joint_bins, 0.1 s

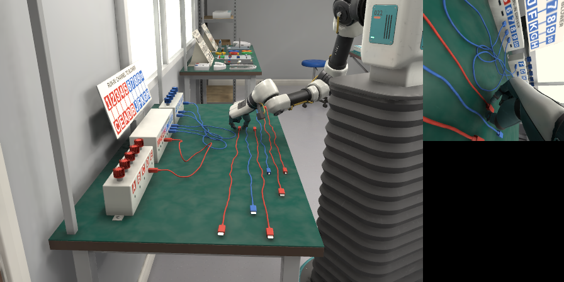R joints -21 26 110 -23 -79 38, 275 -471 17, -30 -44 -84, 83 -55 -1, 9, tips 15 29 124, 15 64 125, 7 44 74, -10 40 66, -21 39 60. Torso joints 387. Base. Camera 1033 802 507, -42 -84 -35, -89 45 -1

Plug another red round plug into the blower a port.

128 128 128 128 128 128 25 128 128 128 128 128 128 128 128 128 128 128 128 128 128 128 128 128 128 128
